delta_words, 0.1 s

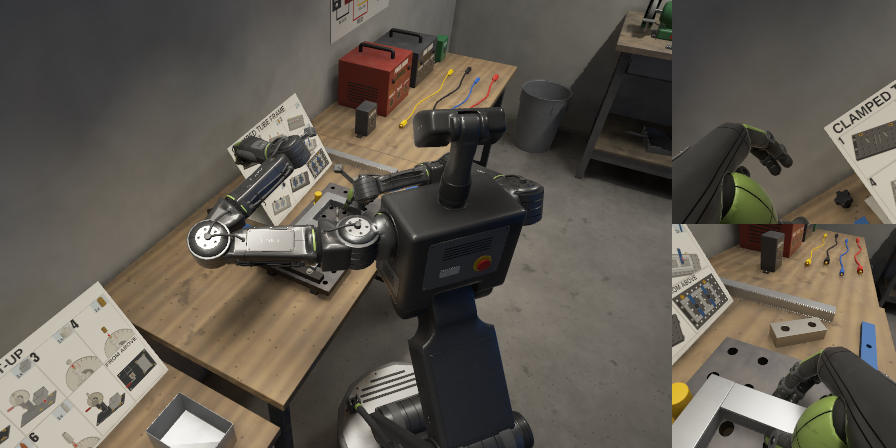R 47 1007 1275, -42 87 24, 48 0 87, 24, tips 14 27 124, 22 65 125, 6 65 125, -10 42 56, -22 42 51. L -226 762 1134, -30 88 35, 75 45 -48, 50, tips 15 -14 124, 24 -79 125, 6 -79 125, -10 -40 66, -22 -39 60. Base. Camera 1892, 0 65 76, 100 -1 0

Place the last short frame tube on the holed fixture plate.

R left 1 up 1 tipaway 0 close 13t501500500i500499500m500499500r499500501l501499501 L left 1 tipaway 0 open 1i500499500m500500500r500500500l500500500
